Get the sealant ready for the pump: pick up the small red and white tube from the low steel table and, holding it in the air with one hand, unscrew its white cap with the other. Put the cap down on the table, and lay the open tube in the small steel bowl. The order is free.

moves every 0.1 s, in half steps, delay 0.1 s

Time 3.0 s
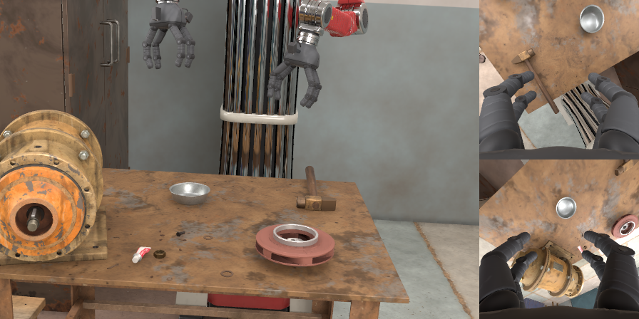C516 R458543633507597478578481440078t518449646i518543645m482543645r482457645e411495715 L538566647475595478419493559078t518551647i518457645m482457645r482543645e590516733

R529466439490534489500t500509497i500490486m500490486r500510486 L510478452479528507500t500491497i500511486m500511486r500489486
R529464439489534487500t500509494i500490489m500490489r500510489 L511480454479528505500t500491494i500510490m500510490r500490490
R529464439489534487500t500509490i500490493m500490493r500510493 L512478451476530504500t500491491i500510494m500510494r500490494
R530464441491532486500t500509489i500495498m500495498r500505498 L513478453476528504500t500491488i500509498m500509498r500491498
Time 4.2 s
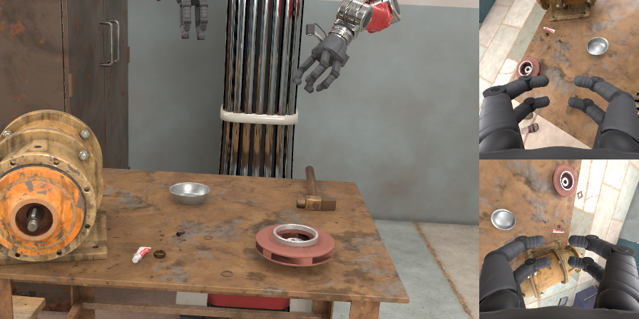C516 R476522592514588454510452413032t518474631i518521630m482521630r482479630e438493693 L544553615450574456466530589032t518526632i518478630m482478630r482522630e607508717

R530464441493530479500 L511480454470522500500r500501500
R528464441493528479500i500501500m500501500r500499500 L511478454470520500500
R529464439493528479500 L512478451470520498500
R530464441492528477500 L512480451469520496500
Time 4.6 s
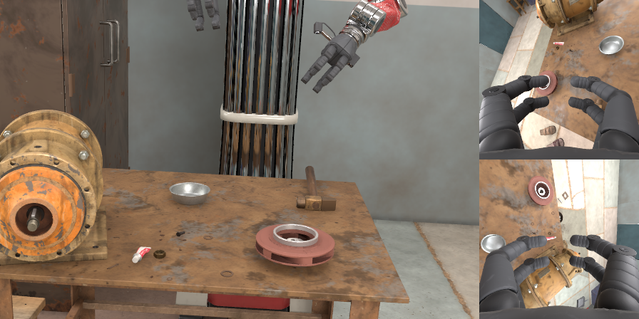C516 R483514576516582445479449417032t518476631i518524631m482524631r482476631e450487684 L547548603441562449482552583030t518523630i518477630m482477630r482523630e610504710

R532462440492528477500 L510478452469520496500
R529464439494528477500 L511478454467518497500
R529464439493528475500 L511478454467516497500
R529462439493526475500 L510480452466516495500
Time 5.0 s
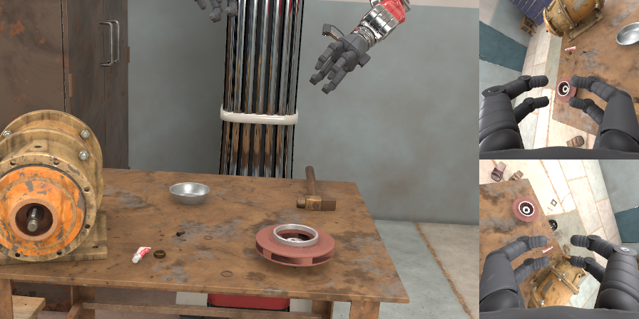C516 R489508564518577439456451425032t518476631i518524630m482524630r482476630e458481679 L549545593436552444493569572030t518523630i518477630m482477630r482523630e609501705

R528464441493526475500 L510478452466514495500
R528464441493526475500 L511478454466514495500
R527466444493524475500 L508480457468512494500
R516476467497514484500 L505486473480506497500
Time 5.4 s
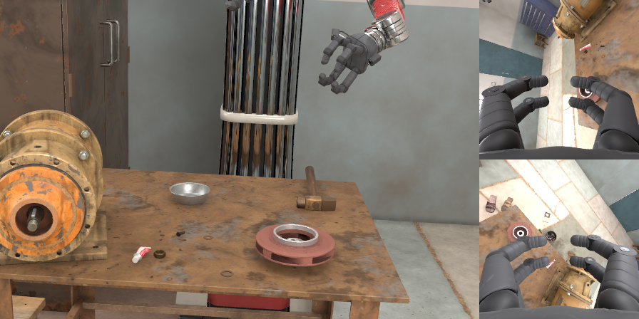C516 R496500550520571432434459438032t518476631i518524630m482524630r482476630e467468671 L551540582431540440503585553030t518523630i518477630m482477630r482523630e604499698

hold
R499496503
R499496503498500501500 L499498504499500498500
hold
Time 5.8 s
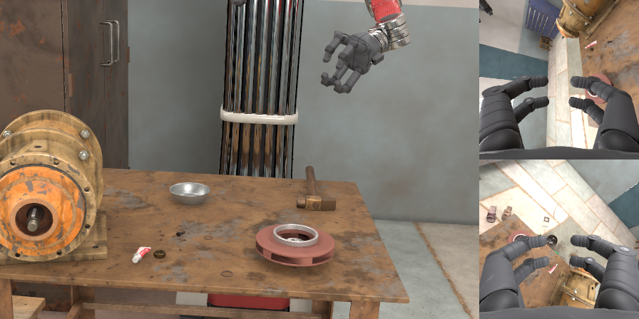C516 R497499547521569431429462441032t518476631i518524630m482524630r482476630e469461669 L551539579430537439505588548030t518523630i518477630m482477630r482523630e601498695

hold
R499502503 L499502503
R499510504e501518502 L499510503e492516501
R501520504e503530501 L499520503e490532501
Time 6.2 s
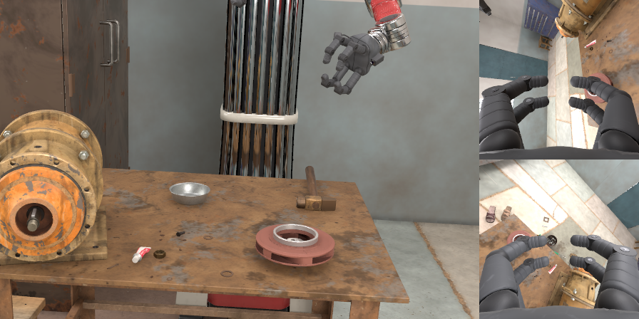C516 R497499547520569430429461441032t518476631i518524630m482524630r482476630e469462669 L551540579430537439505588547030t518523630i518477630m482477630r482523630e601498695

R501532502e504540501 L501530502e492542503
R500538500e504542501 L502536499e492544501
R501544502e503546501 L501544502e489544498
R501546502e503546501 L499546503e489542498
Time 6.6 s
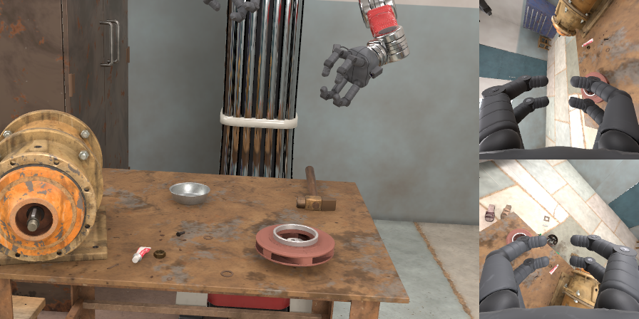C516 R497508547520569430429461441032t518476631i518524630m482524630r482476630e470469669 L551548579430537439505588548030t518523630i518477630m482477630r482523630e599506695

R501540502e502544499 L501540502500500500500e493542498
R501540502e502546499 L501540502e496542499
R499536503e500546500 L501536502e498542501
R499536503e500546500 L499534503e498542501
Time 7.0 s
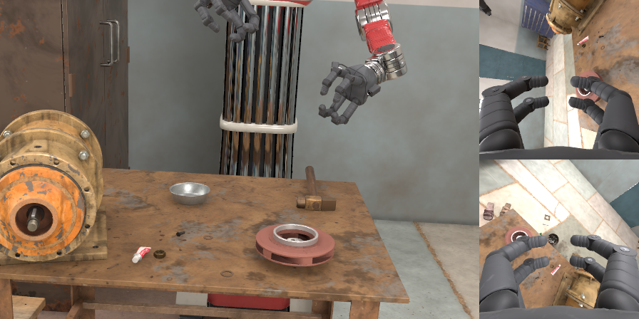C516 R497519547521569430429461441032t518476631i518524630m482524630r482476630e471482669 L551559579430537439505588548030t518523630i518477630m482477630r482523630e597518695

R499534503e502546499 L499534503e498544501
R501536502e502546499 L498538501e497544499
R501538502e502548499 L500538500e497544499
R498538501e502546499 L501536502e498544501
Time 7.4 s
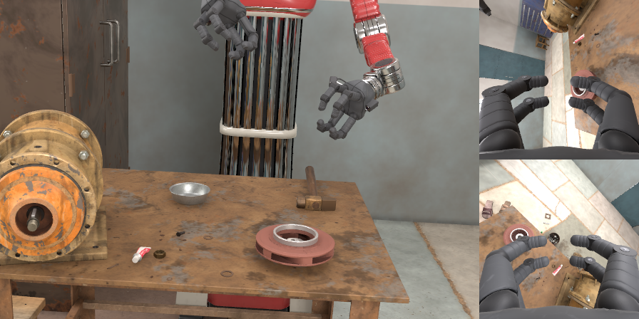C516 R497527547520569430429461441032t518476631i518524630m482524630r482476630e471489669 L551567580430537439505588548030t518523630i518477630m482477630r482523630e597525695

R501536502e502546499 L501536502e498544501
R501534502e499546498 L501534502e498544501
R501534502e499548498 L501534502e500544500
R499536503e502548499 L499538503e500544500
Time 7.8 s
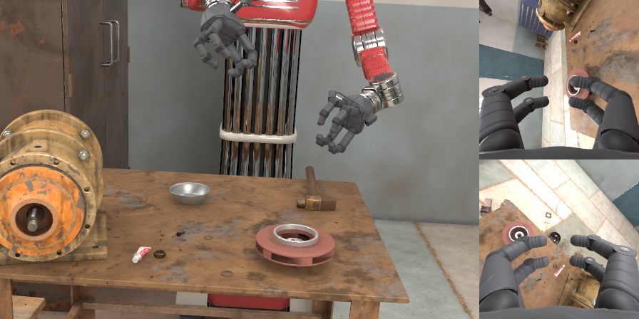C516 R497536547520569430429461441032t518476631i518524630m482524630r482476630e471500669 L551576580430537439505588548030t518523630i518477630m482477630r482523630e596534696

R499536503e502548499 L501536502e500544500
R501536502e502548499 L501536502e498544501
R501534502500500500500e502546499 L501534502e498544501
R501536502e502548499 L499534503e500544500
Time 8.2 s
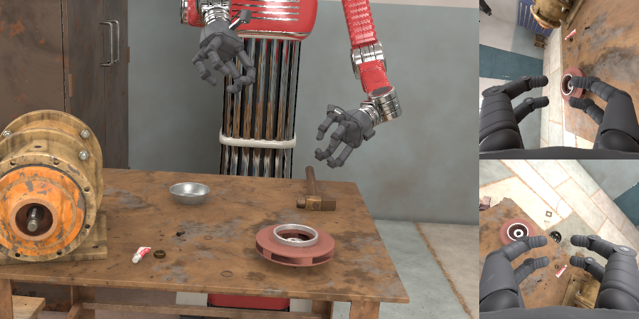C516 R497545547520569430429461441032t518476631i518524630m482524630r482476630e471513669 L551586580430537439505588548030t518523630i518477630m482477630r482523630e596546696

R501534502e502550499 L498534501e502544499
R501536502e502550499 L500538500e500546500
R501536502e502550499 L501536502e498546501
R501534502e504550499 L499534503e500544500
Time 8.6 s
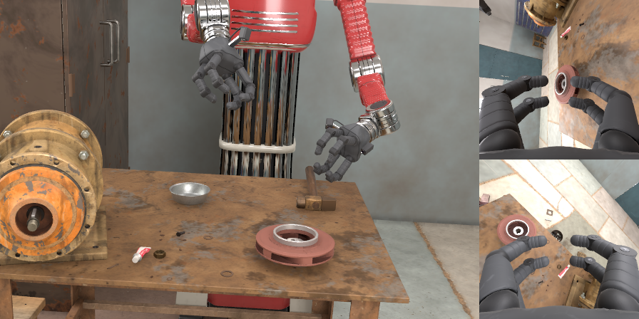C516 R497554547520569430429461441032t518476631i518524630m482524630r482476630e472524668 L551594580430537439505588548030t518523630i518477630m482477630r482523630e596556696

R501532502e504550499 L501532502e500544500
R501526502e504550499 L502526499e503546501
R500514500e503540497 L500514500e503538503
R499504503e504524499 L501506502e503522501
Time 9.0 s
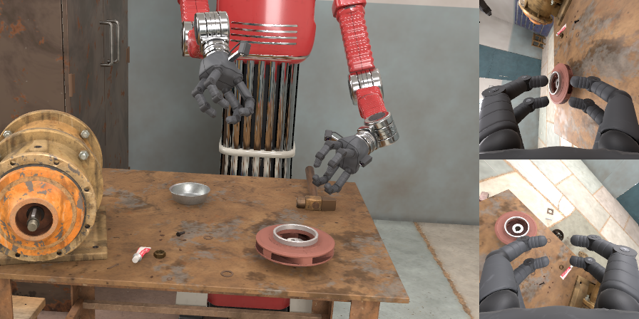C516 R497560547520569431429461441032t518476631i518524630m482524630r482476630e472532668 L551600579430537439505588548030t518523630i518477630m482477630r482523630e596563696

L501498502
hold
hold
R500500500
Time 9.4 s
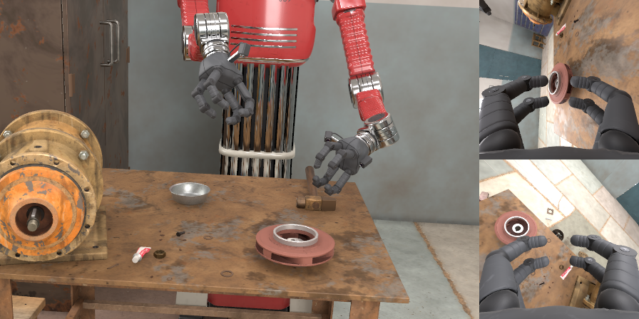C516 R497560547520569430429461441032t518476631i518524630m482524630r482476630e473535668 L551600579430537439505588548030t518523630i518477630m482477630r482523630e597566697

hold
L498496501
Le522492496
Le540486494
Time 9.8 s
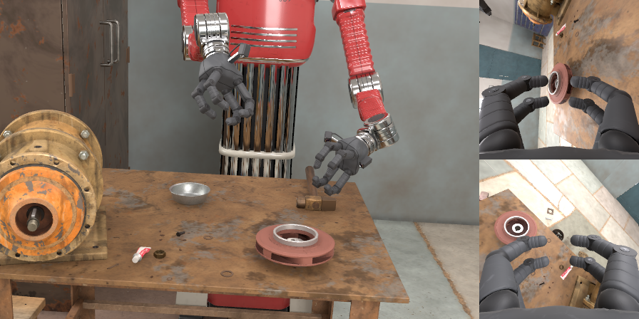C516 R497560547520569430429461441032t518476631i518524630m482524630r482476630e473534668 L551600579430537439505588548030t518523630i518477630m482477630r482523630e597566697

Le542484494
Le537482491
Le535482490
Le532480489
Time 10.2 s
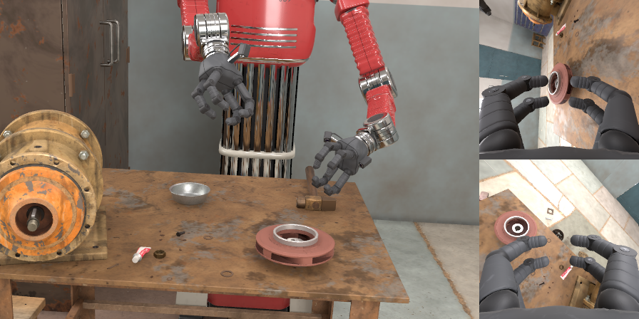C516 R497560547520569430429461441032t518476631i518524630m482524630r482476630e473534668 L551600579430537439505588548030t518523630i518477630m482477630r482523630e605563695

Le532480489
Le529478487
Le524480489
hold
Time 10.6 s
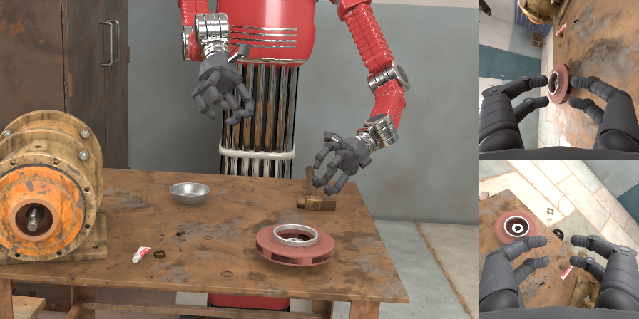C516 R497560547520569430429461441032t518476631i518524630m482524630r482476630e473535668 L551601579430537439505588548030t518523630i518477630m482477630r482523630e612558693

L501498502
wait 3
L501496502
hold
Re500508500 Le506502500
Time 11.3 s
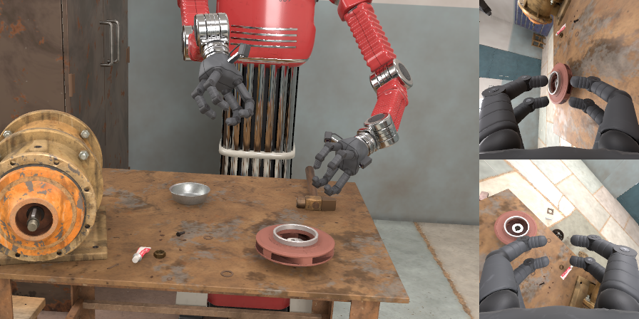C516 R497560547520569430429461441032t518476631i518524630m482524630r482476630e473534668 L551601579430537439505588548030t518523630i518477630m482477630r482523630e614557692

R501494502
Re501514497 Le510508499
Re501518497 L498494501e512510498
R499498503e501522497 Le515512499
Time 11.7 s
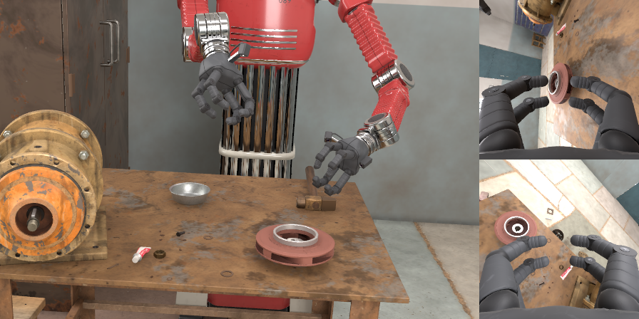C516 R497560547520569430429461441032t518476631i518524630m482524630r482476630e473536667 L551600579430537439505588548030t518523630i518477630m482477630r482523630e615558692

Re501518496 L502492499e516510498
Re501520496 Le516514498
Re500524494 Le518516498
Re500526494 Le520516495
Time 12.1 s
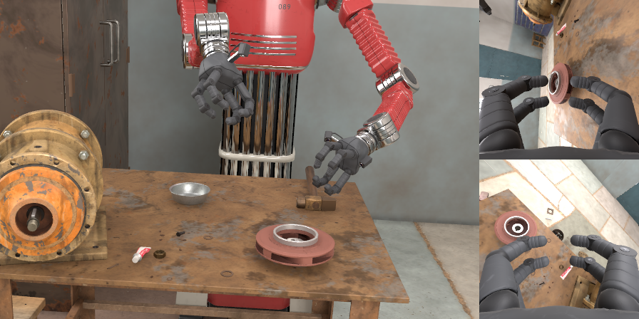C516 R497560547520569430429461441032t518476631i518524630m482524630r482476630e473541666 L551600579430537439505588548030t518523630i518477630m482477630r482523630e619561691

Re501528491 Le521516495
Re501528491 Le521516495
R501494502e502530489 L499494503e523518494
Re502532489 Le523520492
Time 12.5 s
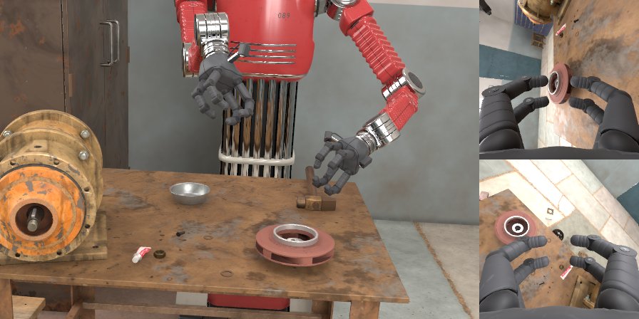C516 R497560547520569430429461441032t518476631i518524630m482524630r482476630e473546665 L551601579430537439505588548030t518523630i518477630m482477630r482523630e624564690

Re502532487 Le523520492
Re502532487 Le523520492
R501494502e501532485 Le522522490
Re503532484 L500496500e520524491
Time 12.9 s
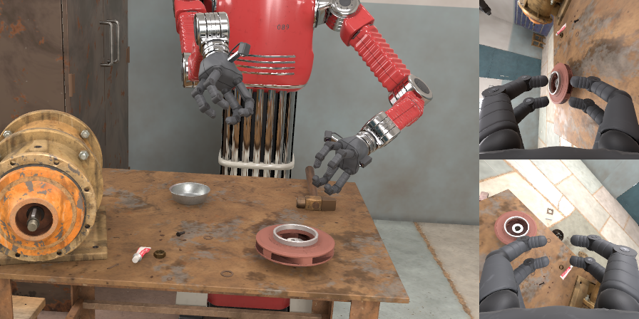C516 R497560547520569430429461441032t518476631i518524630m482524630r482476630e474553662 L551600579430537439505588548030t518523630i518477630m482477630r482523630e629568688

Re503532484 Le520524491
Re502532482 Le520526491
Re502530482 Le518526491
Re502530482 Le518526491
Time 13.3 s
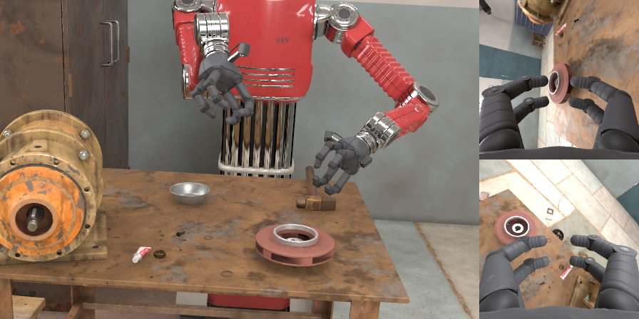C516 R497560547520569430429461441032t518476631i518524630m482524630r482476630e474562657 L551600579430537439505588548030t518523630i518477630m482477630r482523630e635575686

Re502530482 Le516528490
Re502530480 Le514530491
Re502528480 Le514530491
Re502528480 Le513530489
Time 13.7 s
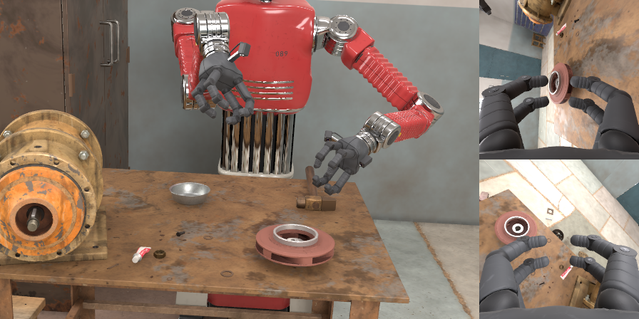C516 R497560547520569430429461441032t518476631i518524630m482524630r482476630e475568653 L551600579430537439505588548030t518523630i518477630m482477630r482523630e638582683

Re502528480 Le513530489
Re501528478 Le511532490
Re503526478 L499496503e511532488
Re503526478 Le511532488
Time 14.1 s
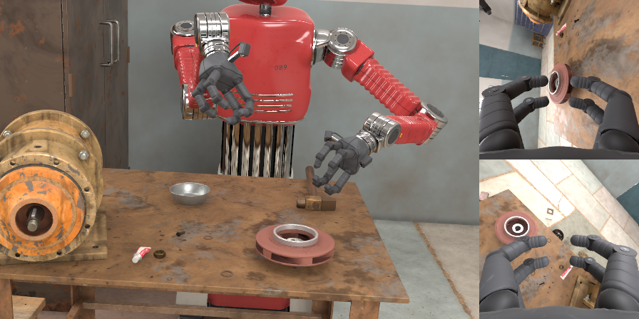C516 R497560547520569430429461441032t518476631i518524630m482524630r482476630e475573649 L551600579430537439505588548030t518523630i518477630m482477630r482523630e640587681

Re503524478 Le508534487
Re503524478 Le508534487
Re501524478 Le507532485
Re501522478 L501498502e507532485
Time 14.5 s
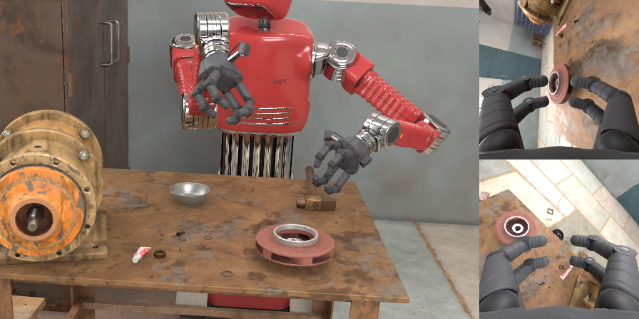C516 R497560547520569430429461441032t518476631i518524630m482524630r482476630e476578644 L551600579430537439505588548030t518523630i518477630m482477630r482523630e642594678

Re503522478 Le507532485
Re503522478 Le507532483
Re503520480 Le506532481
R501496502e502520480 L500496500e504530482
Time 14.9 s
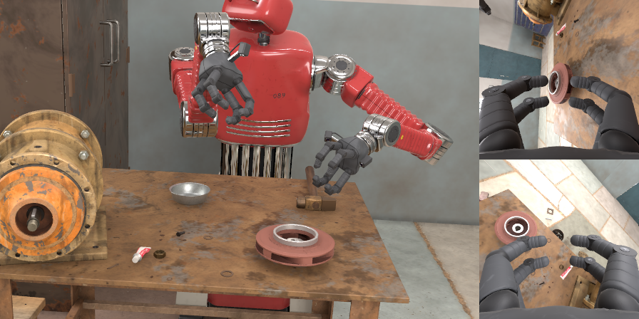C516 R497560547520569431429461441032t518476631i518524630m482524630r482476630e476583638 L551600579430537439505588548030t518523630i518477630m482477630r482523630e645603674

Re500518483 Le503530484
Re501516485 Le503526484
Re500512487 Le504520488
R499500503e500514487 Le502520489
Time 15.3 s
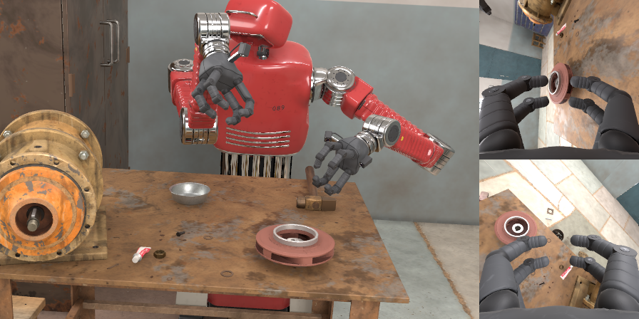C516 R497559547520569430429461441032t518476631i518524630m482524630r482476630e476585635 L551600579430537439505588548030t518523630i518477630m482477630r482523630e645607671

R498500501e500512489 L498500501e500518489
R500500500e501510491 Le501518491
Re501508491 Le501514491
Re502508493 L501498502e502512493
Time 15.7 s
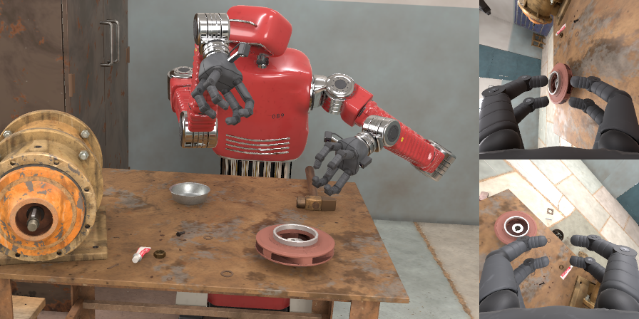C516 R497560547520569430429461441032t518476631i518524630m482524630r482476630e476587632 L551600579430537439505588548030t518523630i518477630m482477630r482523630e646611669

Le500512494
R501498502
Re499508496 Le501506496
hold
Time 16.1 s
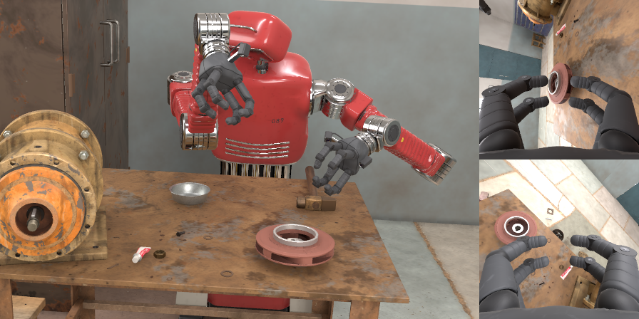C516 R497560547520569430429461441032t518476631i518524630m482524630r482476630e477588631 L551600579430537439505588548030t518523630i518477630m482477630r482523630e646613667

R500500500500500500500
hold
R499498503
hold
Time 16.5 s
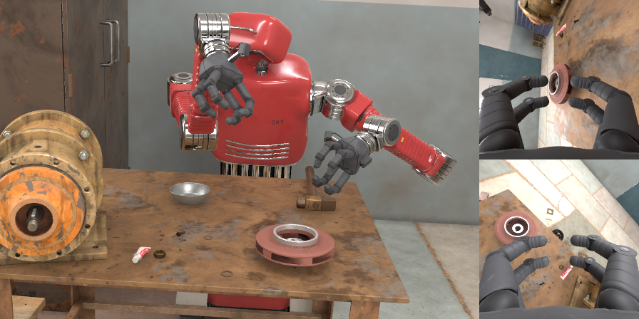C516 R497559547520569430429461441032t518476631i518524630m482524630r482476630e477588631 L551600580430537439505588547030t518523630i518477630m482477630r482523630e646613667

hold
hold
R502498499
R506500498
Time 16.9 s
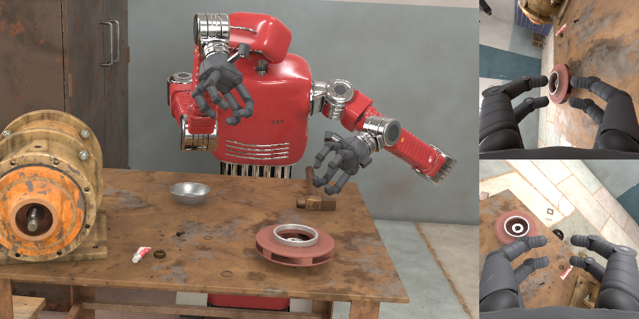C516 R497560547520569430429461441032t518476631i518524630m482524630r482476630e477589631 L551600579430537439505588548030t518523630i518477630m482477630r482523630e646613667

R511504496503500501500e489498498
R515510495504502501500e479494495
R516516492508502499500e475494494
R518524490510502499500e473492495
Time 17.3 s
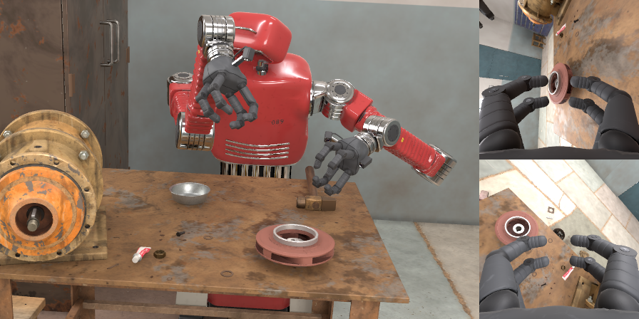C516 R500562546519571432429463441032t518476631i518524630m482524630r482476630e474588630 L551600579430537439505588548030t518523630i518477630m482477630r482523630e646613667

R514536486513506500500e468490494
R508544487516510498500e464488494
R499558485520512497500e460490495
R486568484522516496500e456490496
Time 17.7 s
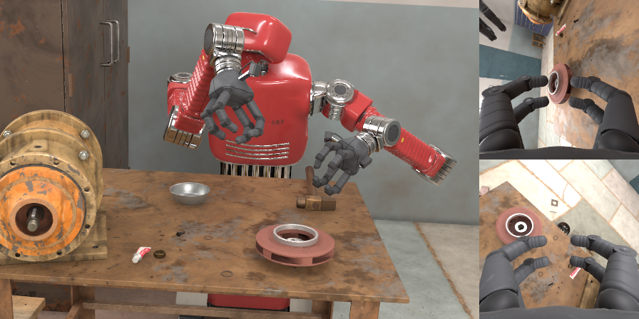C516 R502572543516578439425470441032t518476631i518524630m482524630r482476630e468585629 L551601579430537439505588548030t518523630i518477630m482477630r482523630e646613667

R471572485524522496500e454486497
R456582484526528495500e453486498
R442582487526532495500e453488500
R427580492527538493500e451486500
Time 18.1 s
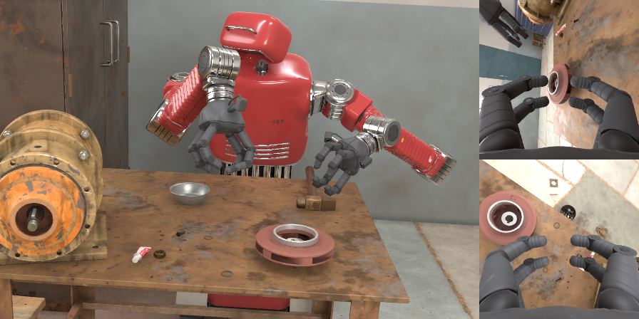C516 R495590539508588453414482452032t518476631i518524630m482524630r482476630e458582628 L551601579430537439505588548030t518523630i518477630m482477630r482523630e646613667

R420572495525540491500e454488501
R412568497523540492500e456488501
R415560498519538493500e461490503
R416550502517538494500e465490504
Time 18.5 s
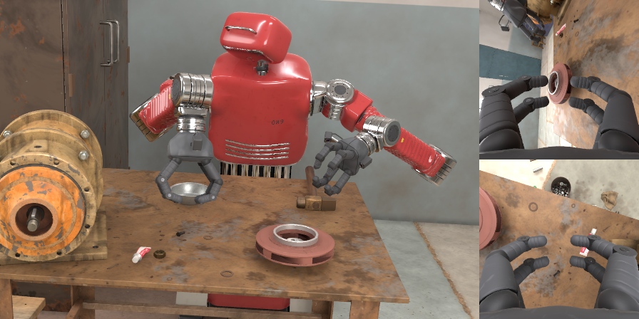C516 R474608538501595470402495481032t518476631i518524630m482524630r482476630e446579629 L551601579430537439505588548030t518523630i518477630m482477630r482523630e646613667

R423538504514536493500e470492506
R434530504511530494500e474494505
R444522505508524497500e480494505
R462514505506518498500e487496505
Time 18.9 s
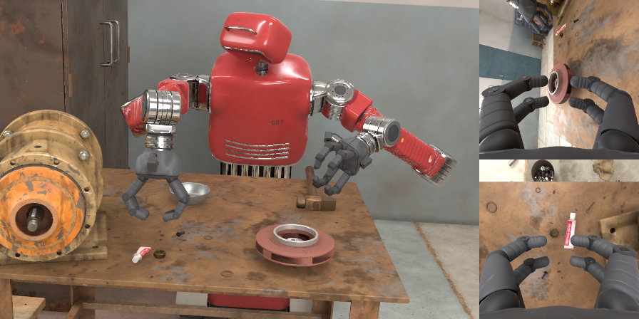C516 R460615539499597477400499503032t518476631i518524630m482524630r482476630e441578630 L551601579430537439505588548030t518523630i518477630m482477630r482523630e646613667

R482506504502510499500
R492500503
hold
R501496502500500500500
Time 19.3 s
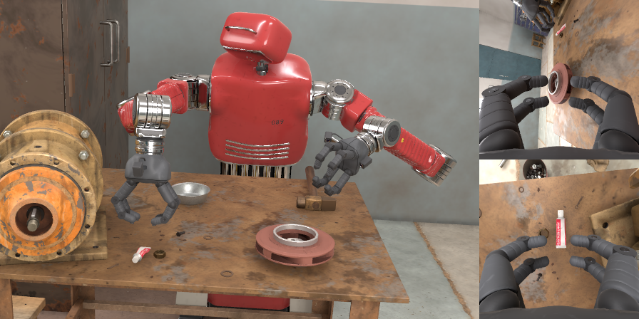C516 R456617540498598479400500509032t518476631i518524630m482524630r482476630e439577630 L551601579430537439505588548030t518523630i518477630m482477630r482523630e646613667

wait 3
R501494502
hold
R501494502
hold
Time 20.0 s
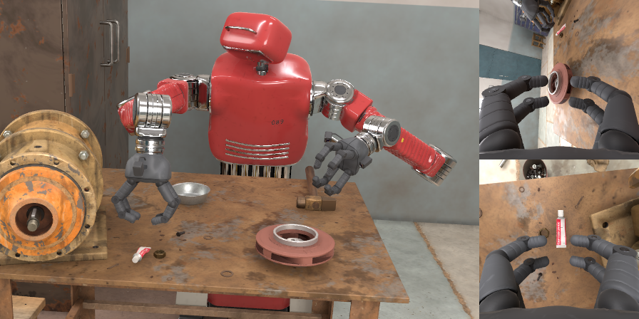C516 R457617540498598479400500509032t518476631i518524630m482524630r482476630e439577630 L551601579430537439505588548030t518523630i518477630m482477630r482523630e646613667

hold
R496514495504500499500
R493534486508498499500
R495544485508498499500
R497540491
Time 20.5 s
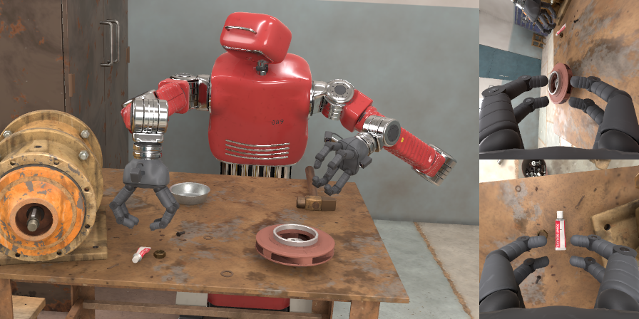C516 R456622538499599483400500508032t518476631i518524630m482524630r482476630e448575629 L551601579430537439505588548030t518523630i518477630m482477630r482523630e646613667

R495538493
R497530497
R500520500
R498508501
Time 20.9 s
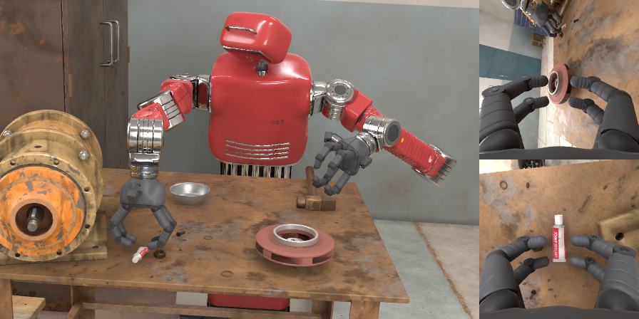C516 R455630537499599484400500508032t518476631i518524630m482524630r482476630e452577628 L551601579430537439505588548030t518523630i518477630m482477630r482523630e646613667

hold
R503496501
hold
hold
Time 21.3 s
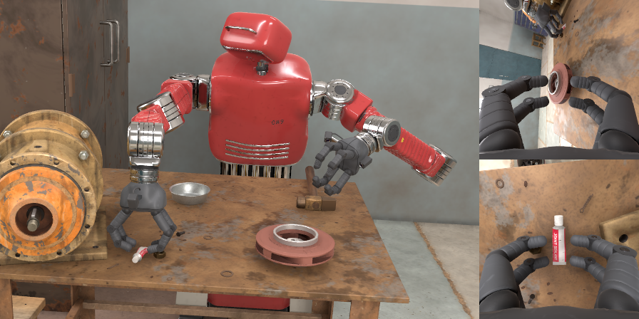C516 R455632537499599484400500508032t518476631i518524630m482524630r482476630e452578628 L551601579430537439505588548030t518523630i518477630m482477630r482523630e646613667

hold
R499498503
R499502503
R501506502
R503504501
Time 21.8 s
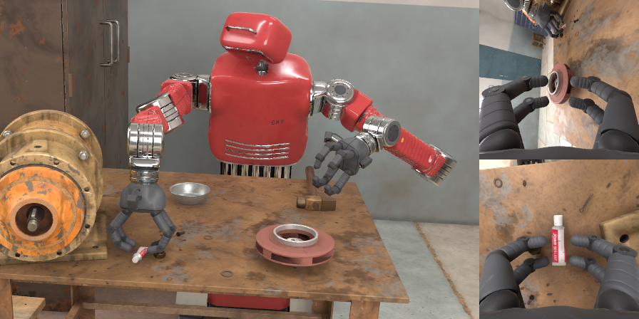C516 R455632537499599484400500508032t518476631i518524630m482524630r482476630e452578628 L551601579430537439505588548030t518523630i518477630m482477630r482523630e646613667

R501504502
R499504503
R499508503
R499510503
